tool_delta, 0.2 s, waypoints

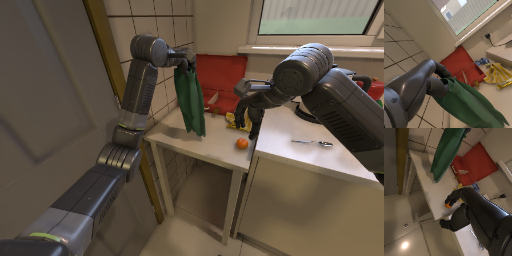R 151 276 384, 0 100 0, -24 0 97, 46, tips 15 17 124, 24 77 125, 6 78 125, -10 40 66, -21 39 60. L -13 169 610, 24 84 49, -37 54 -75, 2, tips 16 -42 122, 24 -59 125, 6 -58 124, -10 -43 56, -22 -42 51. Base. Head 21 29. Camera 1330, -2 57 82, 100 4 0

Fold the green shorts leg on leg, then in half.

R500500500500500500499t500500500i500500500m500500500l500500500 L494510493500500500498t501487495i498509497m500507497r500500500l500500500 B500500500
